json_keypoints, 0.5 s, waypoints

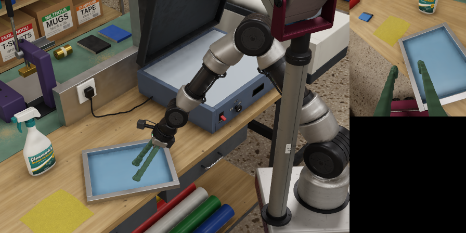R 166 577 112, -7 54 -84, 100 7 -4, 58. Camera -1001 439 1274, 78 0 -63, -2 -100 -3
{"arm": {"points": [175.3, 512.3, 212.4, 127.4, 574.4, 113.5, 205.1, 580.0, 110.2]}}

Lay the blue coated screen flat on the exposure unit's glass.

{"arm": {"points": [173.9, 521.4, 175.3, 123.2, 582.6, 77.9, 196.8, 597.3, 77.7]}}
